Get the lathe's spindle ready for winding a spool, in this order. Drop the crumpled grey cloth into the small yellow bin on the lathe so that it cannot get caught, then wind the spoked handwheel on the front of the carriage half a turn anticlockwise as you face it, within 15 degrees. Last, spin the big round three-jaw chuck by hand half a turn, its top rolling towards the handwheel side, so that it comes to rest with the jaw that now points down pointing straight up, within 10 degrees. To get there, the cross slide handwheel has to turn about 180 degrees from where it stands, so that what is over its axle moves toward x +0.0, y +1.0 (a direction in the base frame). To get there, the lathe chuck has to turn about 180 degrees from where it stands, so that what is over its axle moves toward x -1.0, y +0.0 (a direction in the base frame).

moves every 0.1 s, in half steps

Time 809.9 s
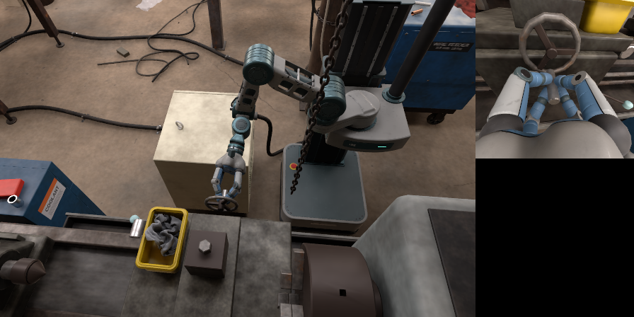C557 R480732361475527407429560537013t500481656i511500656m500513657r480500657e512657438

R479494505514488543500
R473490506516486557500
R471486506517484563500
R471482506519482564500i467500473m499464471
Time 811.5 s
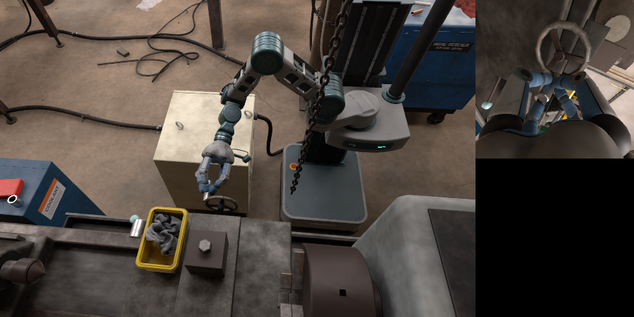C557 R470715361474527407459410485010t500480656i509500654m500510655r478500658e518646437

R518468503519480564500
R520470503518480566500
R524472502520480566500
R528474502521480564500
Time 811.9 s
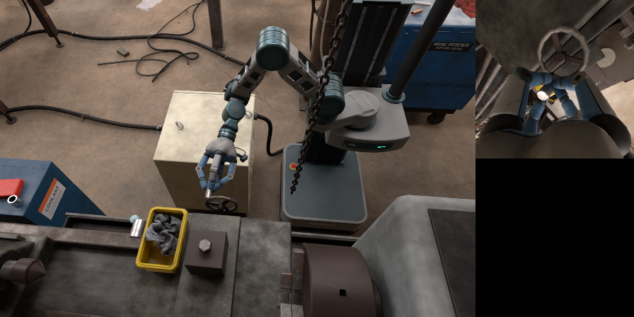C557 R473711361473527408504404471011t500480656i508500654m500509655r478500658e521642437

R530478503521480564500
R532482503519478564500
R534486501521478564500
R534490501521480562500
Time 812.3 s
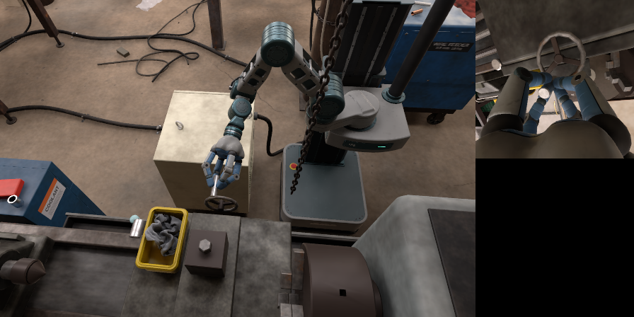C557 R479708361473527407549421463011t500479657i508500654m500509655r478500657e525638436

R534494501519480560500
R530498501516482551500
R524498502515486537500
R516498502511490522500t499525485r542500470
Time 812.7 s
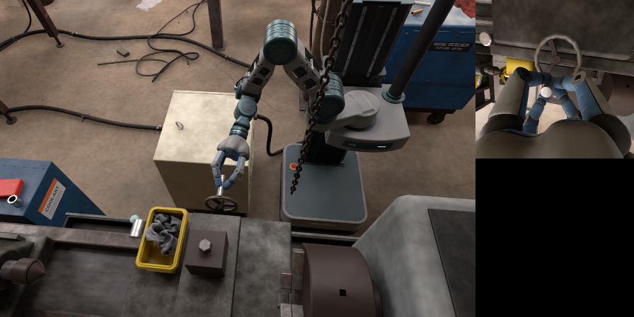C557 R483708361473526407574444463011t500479657i509500655m500509655r479500656e526637437

R510498502
hold
hold
Rt500489500i507500500m500506500r502500497
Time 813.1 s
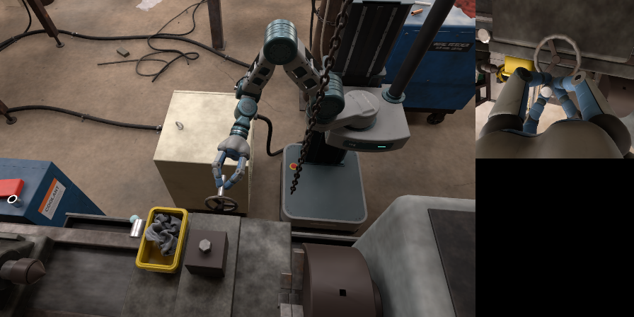C557 R483708361474526407575445463012t500479657i509500655m500510655r478500656e527637437

Rt500489498m500507500r493500499
Rt500491497i507500500m500516507
Rt500492498i509500501m500516506r493500498
Rt500498501i510500502m500517505r493500501
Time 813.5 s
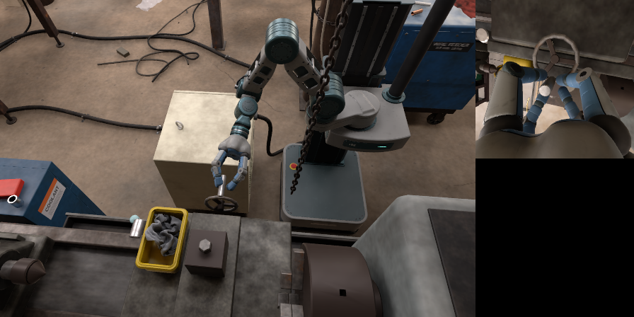C557 R484708361475528407576446463040t500467654i518500655m500525660r471500654e527636437

R500500500t500501503i511500502m500517504r497500502
Ri510500502m500517503
Rm500518503
Ri504500501m500518502r501500501
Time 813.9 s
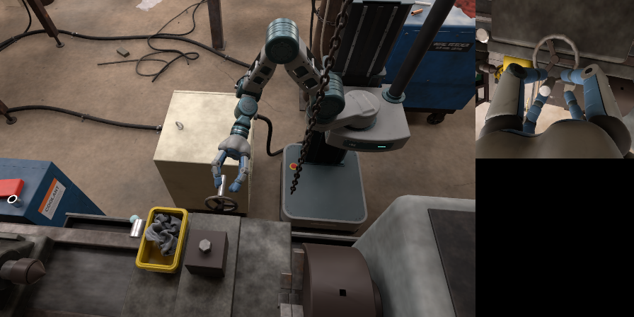C557 R484708361475528407576446463058t500469657i529500657m500546664r469500657e527636436

Rm500518501
Rm500518499
Rm500518498
Rm500518497
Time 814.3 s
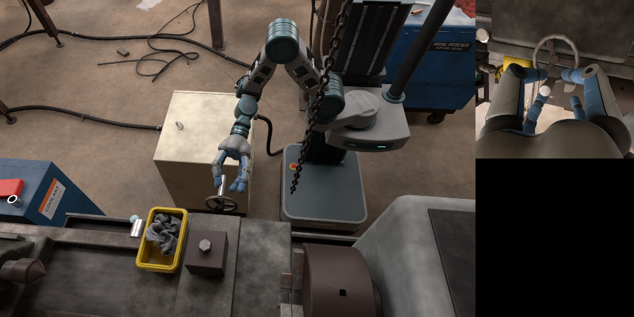C557 R484708361475528407576446463080t500469657i530500658m500567664r469500657e527636436

R501500506m500518497
R502500514500502500500m500518496
R503498535502502500500m500518495
R505496559504502499500m500517494
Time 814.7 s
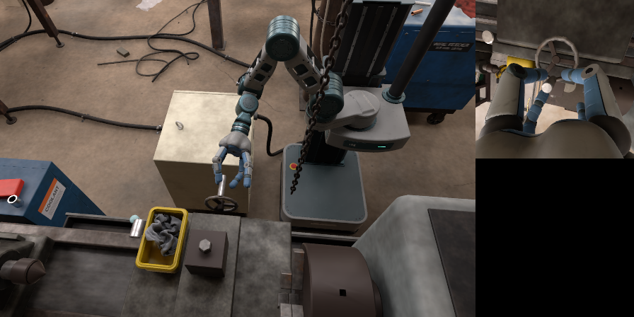C557 R485708366474529408575447462101t500469657i530500658m500589659r470500657e528635439

R509494576512502498500m500517493
R510492580522502501500m500517492
R510490568532500505500m500515491
R509486558536502505500m500512492
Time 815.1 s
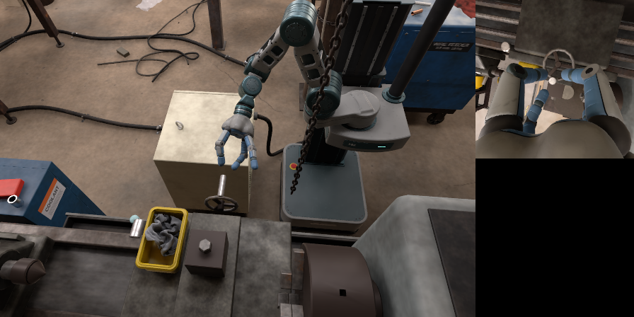C557 R486706381471543414576455452121t500469657i530500658m500609650r470500657e539628445

R509484546540502506500
R512484538542502506500
R513482532542502506500
R516480529539504508500e602488465
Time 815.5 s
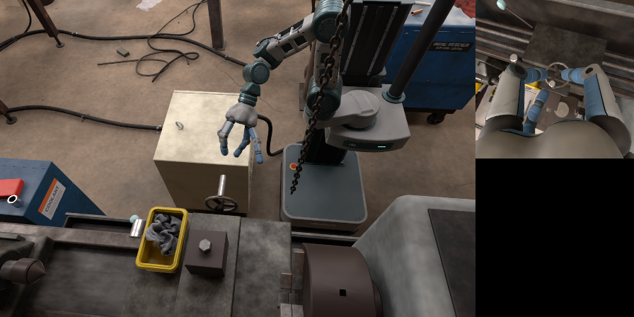C557 R489703390467563430576474441126t500469657i530500658m500614646r470500657e560621439

R518478529539504508500
R522476530541504508500
R526474528542504506500
R530470527542504506500
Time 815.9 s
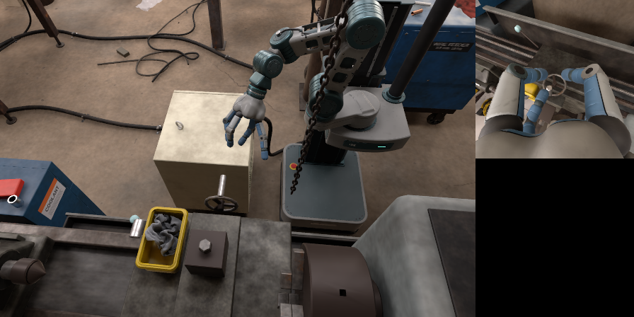C557 R493699397461578451575496434126t500469657i530500658m500614646r470500657e580622432

R538464530539504508500
R546458531539504508500
R555450535539504508500
R565442538540502506500
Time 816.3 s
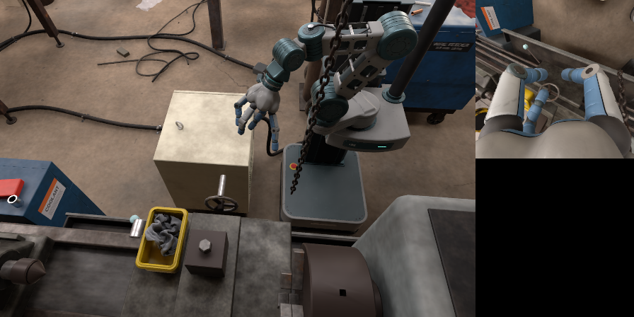C557 R503690405455585475573519434126t500469657i530500658m500614646r470500657e601628428

R575436538536502505500
R582430533530500505500
R587428523526498502500
R591428516524498502500
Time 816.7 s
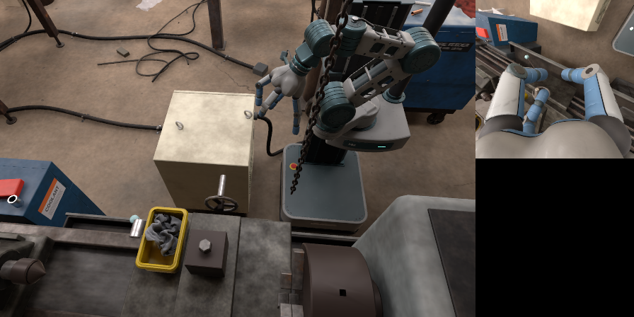C557 R520676412451587492572535440126t500469657i530500658m500614646r470500657e619638425

R592430506520496501500
R596430496516496500500
R592430492514494500500
R594432482512492500500
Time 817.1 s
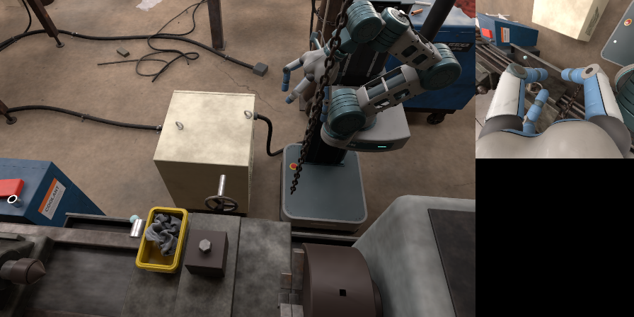C557 R539662411450586500573542447126t500469657i530500658m500614646r470500657e632644414

R591434471509488497500
R587436461503484496500
R579438449499478496500
R572438436497476495500
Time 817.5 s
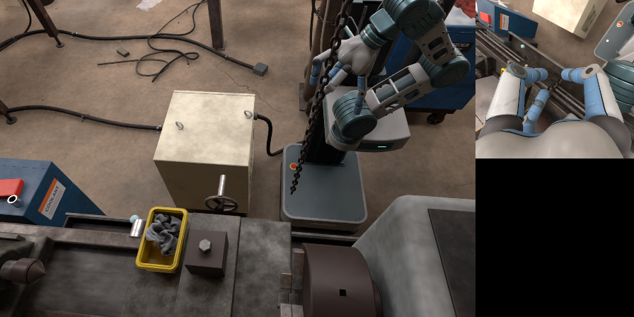C557 R557649402451587495579542457126t500469657i530500658m500614646r470500657e638644416

R562440425493474493500
R552446413491472493500
R539450405489470492500
R530454397489470492500
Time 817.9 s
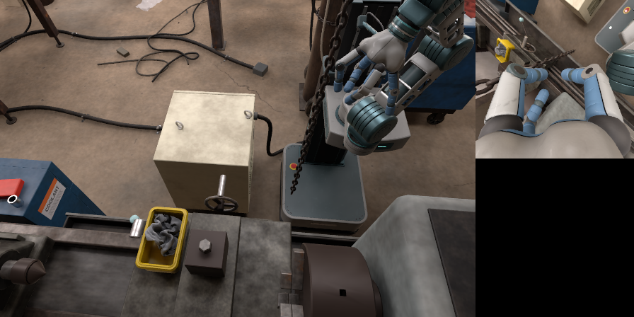C557 R567637384457589481588536470126t500469657i530500658m500614646r470500657e636634423

R519460392489472494500e461454502
R509466388488474496500e459458488
R499472387488478498500
R487478385488480498500
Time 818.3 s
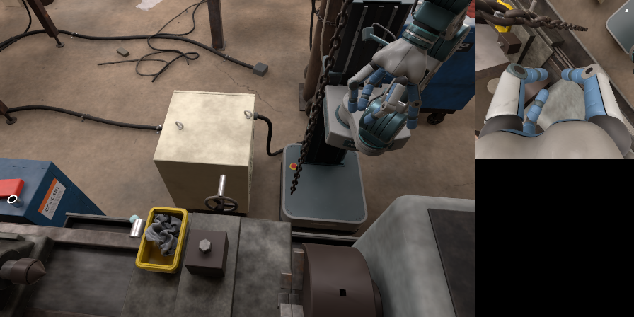C557 R569631362464588469593532483126t500469657i530500658m500614646r470500657e627625420

R475484385490480500500
R463490387490482502500
R449496395489486504500
R434500403489488506500
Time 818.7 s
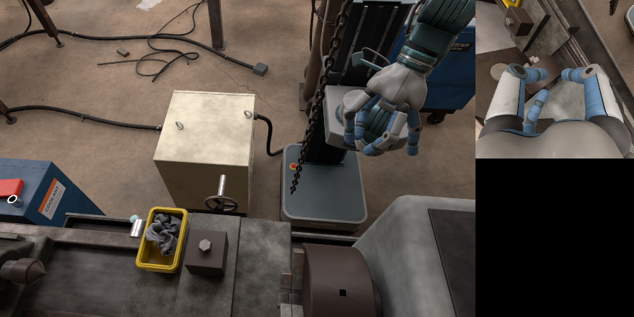C557 R560629340466586461594533491126t500469657i530500658m500614646r470500657e615621410

R423502411489490508500
R415506418489494508500
R411510424487496508500
R410514426487498506500
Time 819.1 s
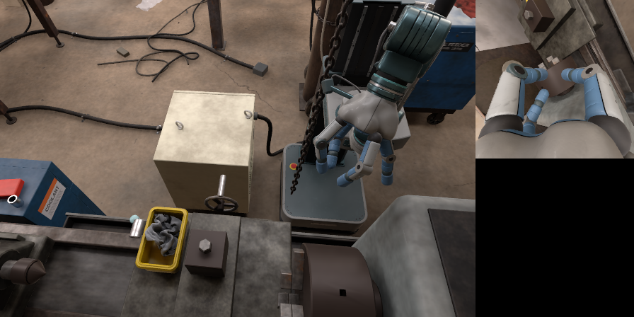C557 R543631323464581454592537492126t500469657i530500658m500614646r470500657e603621401

R408516427485500506500
R408520425485502506500
R410524428485504504500
R409530431486508502500
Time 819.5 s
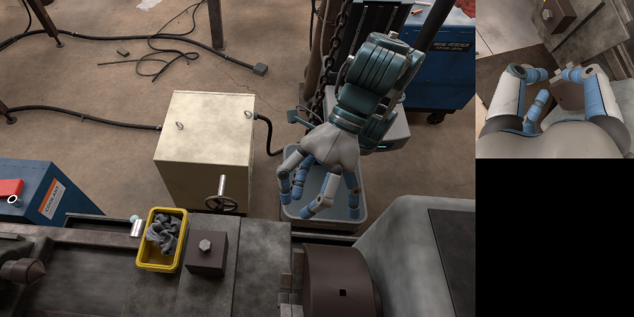C557 R524635309461576448591538487126t500469657i530500658m500614646r470500657e589623392

R408542441486512500500
R410552454490518498500
R414562469494520497500e461524464
R422572480498520498500e468522469
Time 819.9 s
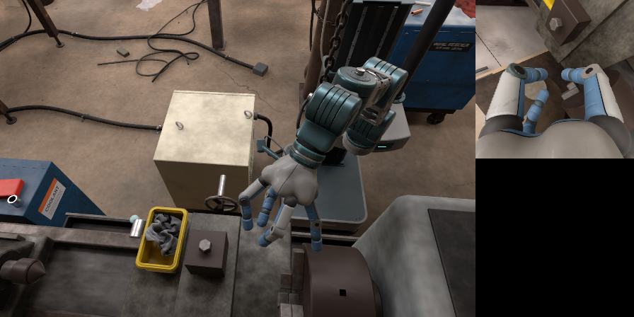C557 R506646301456574449590535474126t500469657i530500658m500614646r470500657e579628383

R439574491501518496500e482518475
R467566493502514498500e497512479
R497552491502508500500
R520538491
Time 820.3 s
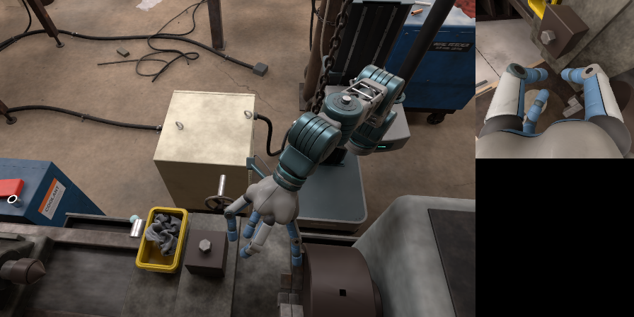C557 R500659299453576454588534467126t500469657i530500658m500614646r470500657e577630379

R525524494500502500500
R523516495
R513510496
Rm500502499
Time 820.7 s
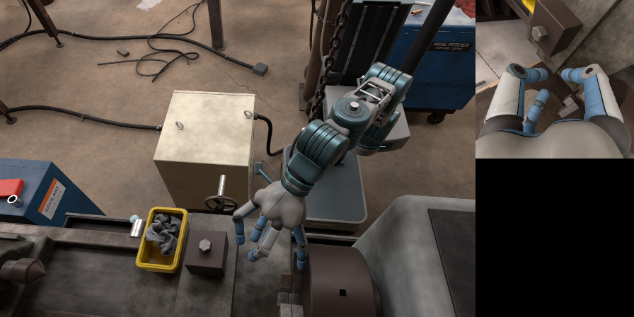C557 R504662299453576455588534466123t500469657i530500658m500611647r470500657e582629380

Rm500505497
Rm500506496
Rm500509494
Rm500510492
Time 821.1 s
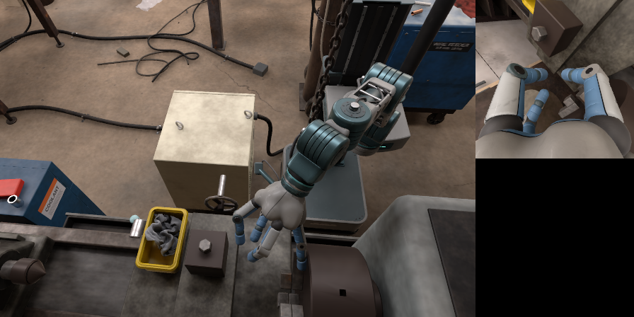C557 R504662299453576455588534466125t500469657i530500658m500612647r470500657e582629380

R504504501m500511491
R506508503m500505495
R507518507504494499500m500505495
R505528509506490499500
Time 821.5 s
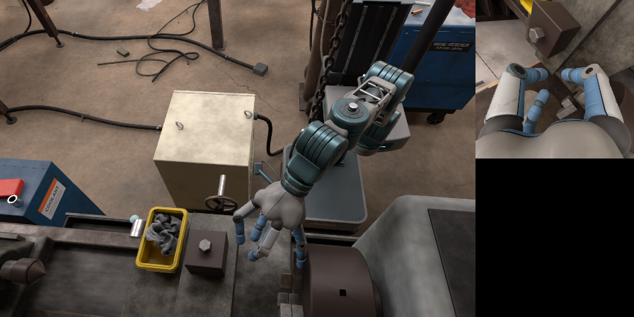C557 R504664299453576455588534467124t500469657i530500658m500612647r470500657e582629381

R500538510510486498500m500506495
R500558510519480497500m500508493
R501578508525472498500m500511491
R500594502530466503500m500511492
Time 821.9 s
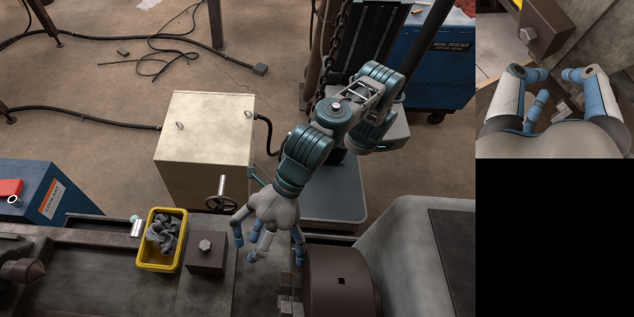C557 R503670300462581454592529474124t500469657i530500658m500612646r470500657e578629381

R503596490531464507500m500506496
R505592479529464510500m500501501
R507576467523468512500m500496504
R504560462517474511500m500495504
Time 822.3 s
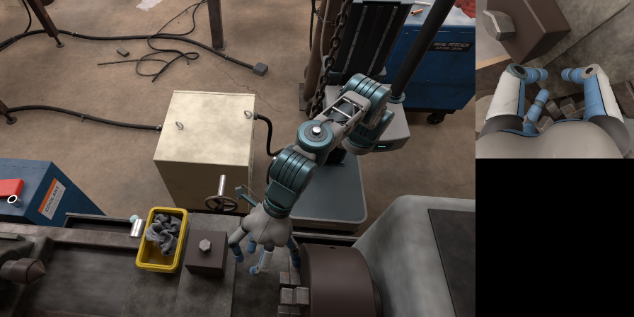C557 R503685297471587461595530496121t500469657i530500658m500608649r470500657e571634376

R500548464513480508500m500500501
R499544467511484506500m500505497
R499538467509486505500m500510493
R501534470507490505500m500512491
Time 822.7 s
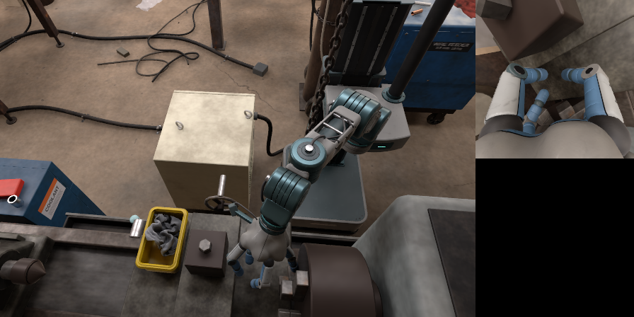C557 R502691292475590464595530509123t500469657i530500658m500611648r470500657e565640371

R504530472505494505500m500512491
R508526477m500511491
R509522479501498506500
R511520481
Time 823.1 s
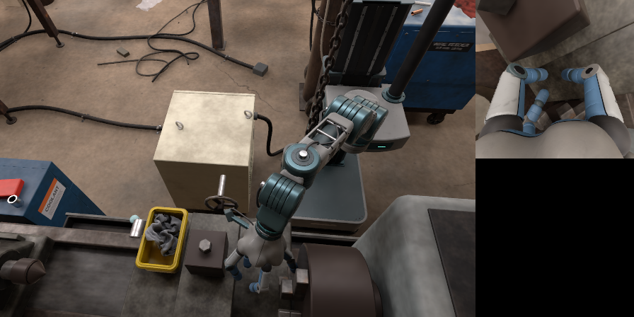C557 R502692290477591465595529512126t500469657i530500658m500614646r470500657e561644368

hold
Rm500510492
Rm500509493
R512514486499502508500m500507495
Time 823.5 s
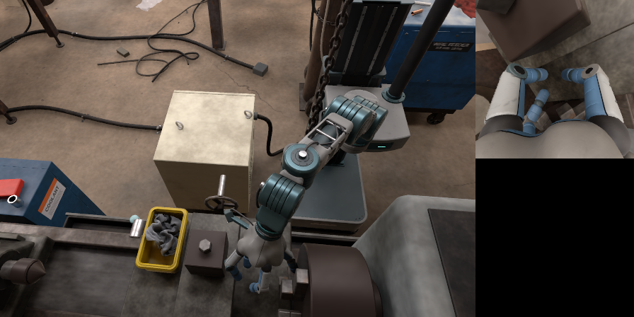C557 R502692290477591465595529513125t500469657i530500658m500613646r470500657e561644368

R509508493497504508500m500504497
R503496505493510509500m500503499
R495482521490516511500m500502500
R491464535488520510500m500501500
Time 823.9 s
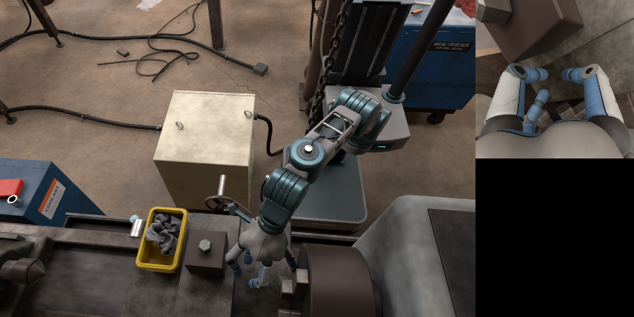C557 R502690293472588463595532505126t500469657i530500658m500614647r470500657e565640371

R485450544485522508500m500502498
R481438548483524505500
R481428544481526505500m500500499
R487422534479528505500
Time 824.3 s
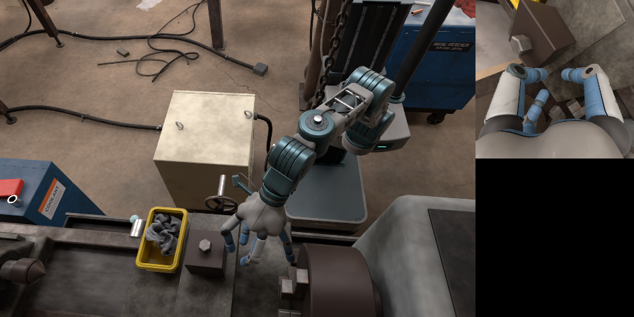C557 R498676302462582457592535484126t500469657i530500658m500614645r470500657e573632380

R490422527479530505500
R494426513479530505500
R496430497477528505500
R499436478477526505500
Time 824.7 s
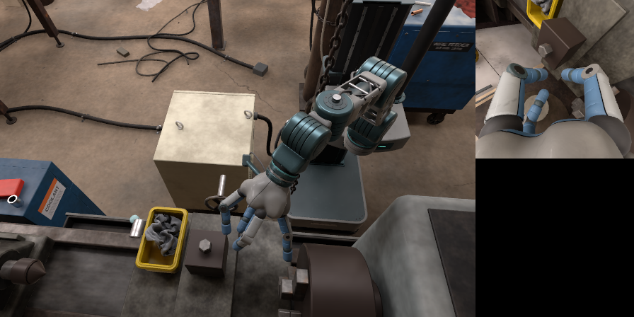C557 R496661304450573454585533460126t500469657i530500658m500614645r470500657e578628384

R499448455479524505500
R503466440483520504500
R510486433487516504500
R520502438489512504500
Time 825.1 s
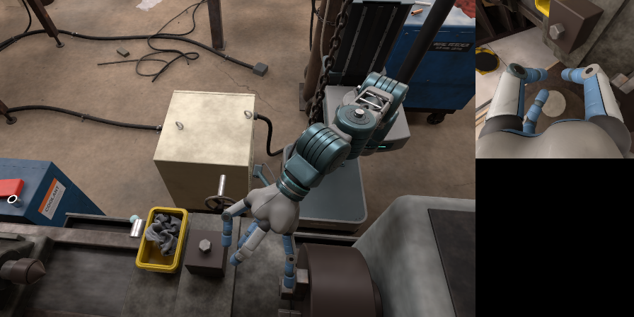C557 R497654292442567453578529445126t500469657i530500658m500614645r470500657e579632375

R529514444
R529518454498502502500
R526518463
R524514475
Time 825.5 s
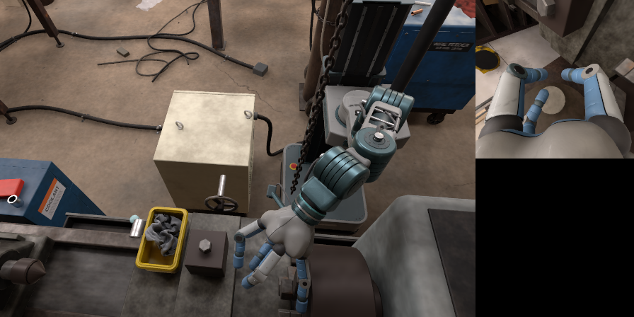C557 R503658283441565452577529443126t500469657i530500658m500614646r470500657e582636368

R520508491
R513504506502498500500
R511502522504496499500m500502499
R509500536508490499500
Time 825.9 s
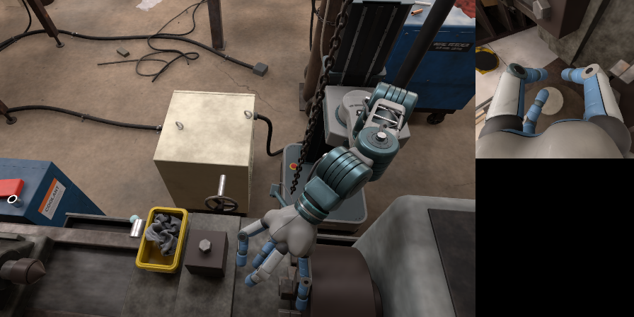C557 R504659286441566453577529444122t500469657i530500658m500610649r470500657e584634370

R507498546510486498500m500505497
R506510552517482496500m500507495
R502524563523474497500m500511492
R502534565525466498500m500513490
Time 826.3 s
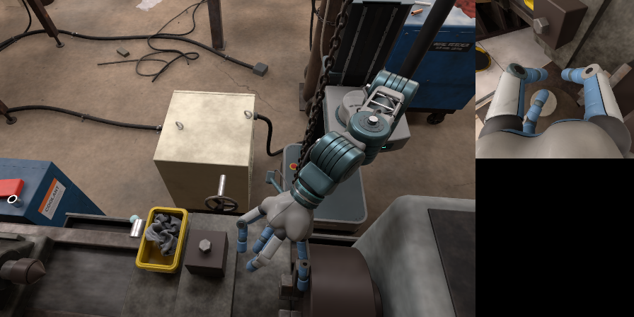C557 R504660294446571455582531451125t500469657i530500658m500612647r470500657e584630376

R502546555527462498500m500514489
R500554538527460498500
R502564525527462496500m500510491
R504572517529462496500m500506495
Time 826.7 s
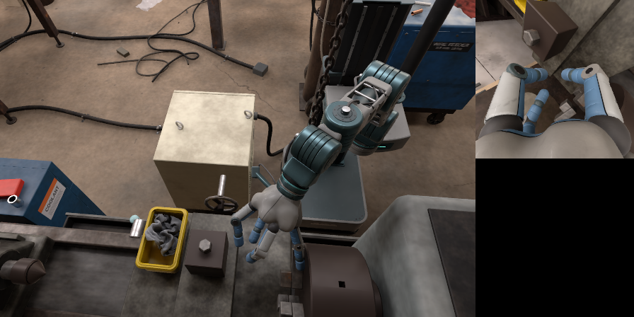C557 R503669300457578455590532469126t500469657i530500658m500614646r470500657e580629381

R505574505528462500500m500505495
R505572497524466502500m500505495
R504564488522470503500m500506494
R504552484517474505500m500509493e491518476
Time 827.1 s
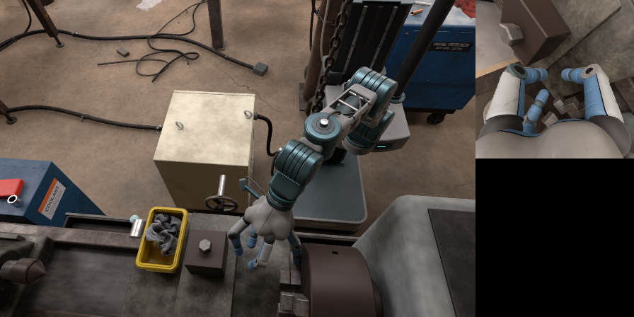C557 R503680299466585459594532489124t500469657i530500658m500611646r470500657e574632379

R505540483513480506500m500505497e495518477
R506534485509484505500m500499502e497514481
R506534485508488503500m500495505
R505534483508490503500m500495505
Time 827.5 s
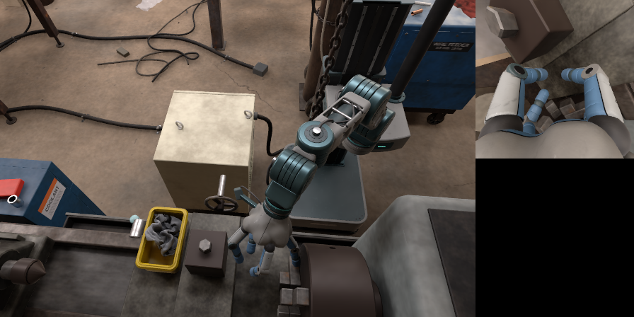C557 R503684297471587460595531498121t500469657i530500658m500609649r470500657e570635376

R503534482507492505500
R501532482505494509500m500503499
R502528484505494509500m500507495
R502524486m500506495
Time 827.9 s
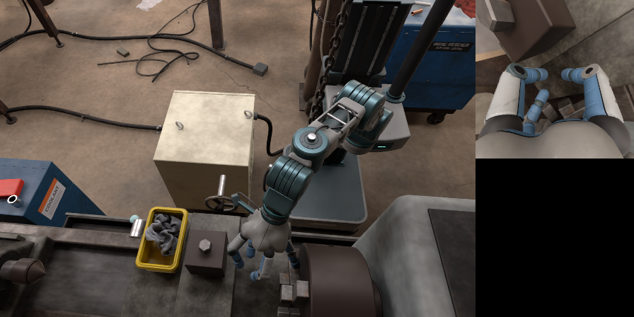C557 R503687295473589462595530502121t500469657i530500658m500609650r470500657e568637374

hold
Rm500505495
Rm500506494
R505514493m500510492
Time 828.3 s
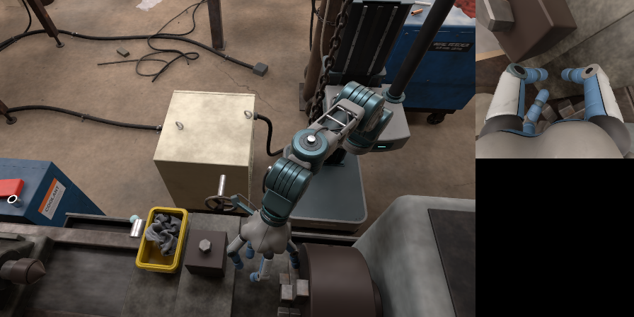C557 R503687295473588462595530503123t500469657i530500658m500611647r470500657e567638373

R505512495501500508500t500485501i517500500m500471511r483500500
R502506498t500472501i529500500m500431508r471500500
R495500503499502508500t500475500m500424504
R476486511496508512500m500431498
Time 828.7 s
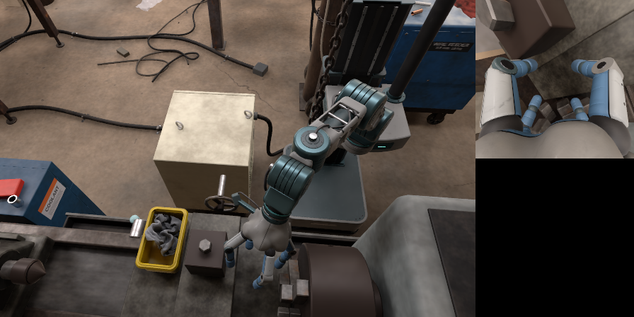C557 R502687296472588462595531503089t500443658i556500658m500551656r444500658e568637374

R476468523498510514500m500479497
R487434545499510518500m500512503
R489422559503512523500t500495500m500521505
R496418564506512527500t500497500m500517503
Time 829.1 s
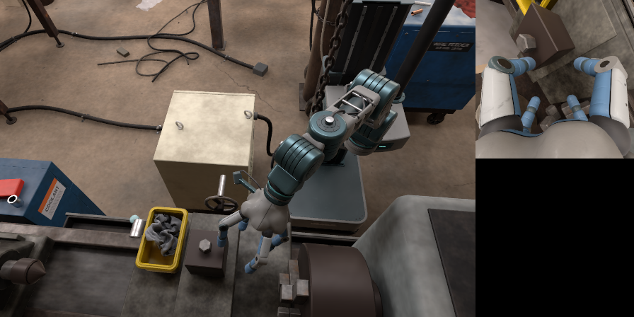C557 R499674305458584464590543496094t500440657i559500658m500553657r441500657e575632378

R508416568508512528500
R509418570508510528500
R508428568508510526500t500501500
R508448556507508519500
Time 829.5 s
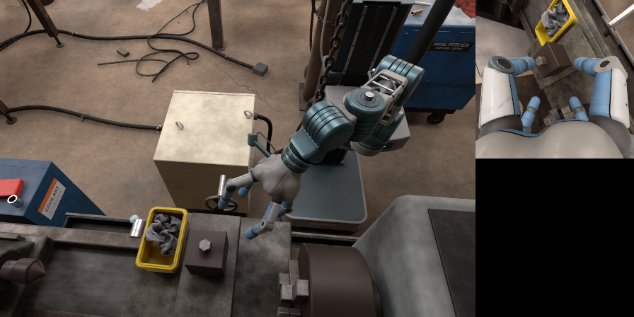C557 R500658319441576471580559493100t500440657i559500658m500559657r441500657e588627383

R504466537504506513500
R499484520503504507500
hold
hold
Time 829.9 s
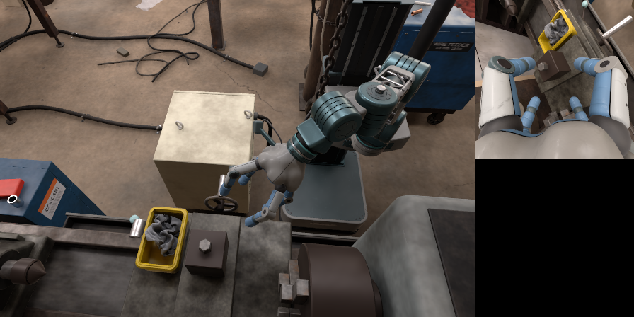C557 R500655322438573473577563492099t500441657i559500658m500559657r441500657e591626385

hold
hold
hold
hold
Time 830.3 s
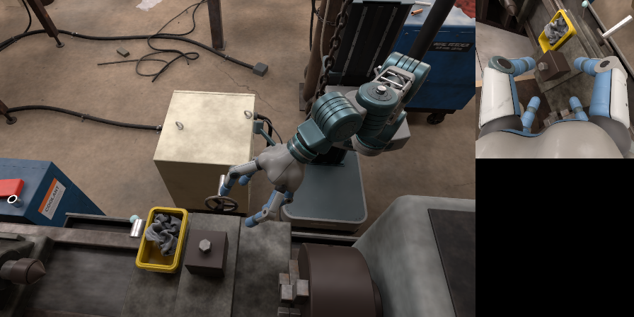C557 R500655322438574473577563492099t500441657i559500658m500559657r441500657e591626385

hold
hold
hold
hold
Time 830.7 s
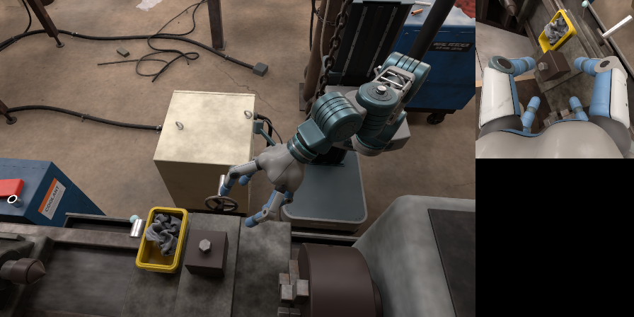C557 R500655322438574473577563492099t500441657i559500658m500559657r441500657e591626385

hold
hold
hold
hold
